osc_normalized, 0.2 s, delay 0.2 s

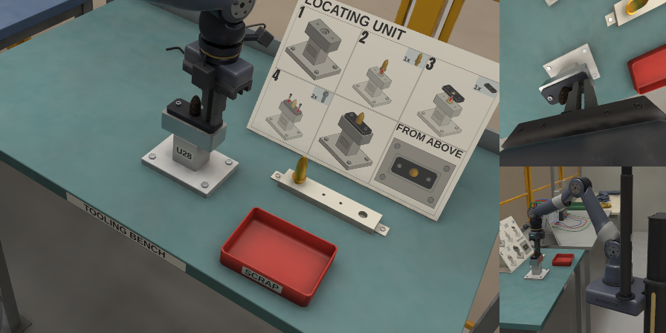R 570 39 139, -1 0 -100, 29 -96 -1, 8. Base. Camera 127 -593 723, 49 56 -67, 82 -56 13

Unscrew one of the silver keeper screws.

[-0.005, 0.000, 0.000, -0.002, 0.010, 0.713, 1.00, 0.000, 0.000, 0.000]
